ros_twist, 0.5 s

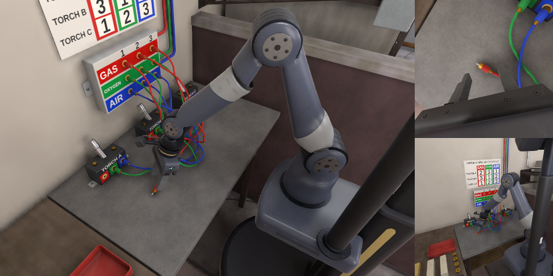R 480 235 59, 21 28 -94, 80 -60 0, 54. Base. Camera 88 620 748, 35 -63 -69, -86 -51 3

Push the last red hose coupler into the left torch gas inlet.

twist: {linear: {x: 0.007, y: 0.010, z: -0.044}, angular: {x: 0.00, y: 0.00, z: -0.02}}
gripper: {position: 0.054}
cmd_vel: {linear: {x: 0.000, y: 0.000}, angular: {z: 0.000}}
